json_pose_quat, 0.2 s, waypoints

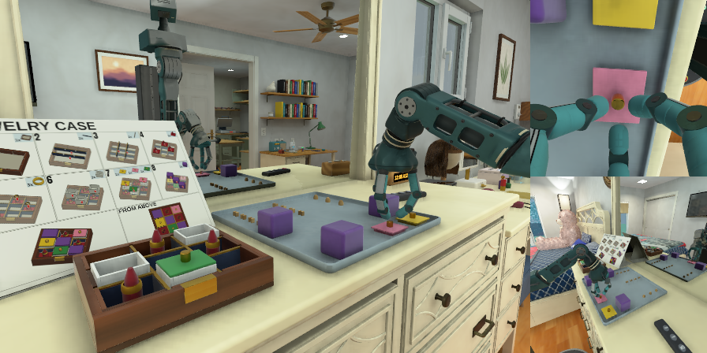R 343 -28 53, -1 0 -100, -91 42 1, 22, tips 0 -19 152, 16 9 152, -17 10 152. Base. Camera -12 586 238, 79 -59 -15, -60 -80 -2
{"arm": {"position": [0.343, -0.028, 0.053], "rotation": [0.003, 0.536, -0.844, -0.001], "gripper": 0.022, "thumb": [0.000, -0.019, 0.152], "index": [0.016, 0.009, 0.152], "middle": [-0.017, 0.010, 0.152]}, "base": [0.000, 0.000, 0.000]}

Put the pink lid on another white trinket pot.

{"arm": {"position": [0.345, -0.028, 0.040], "rotation": [0.002, 0.536, -0.844, 0.004], "index": [0.016, 0.010, 0.152]}}
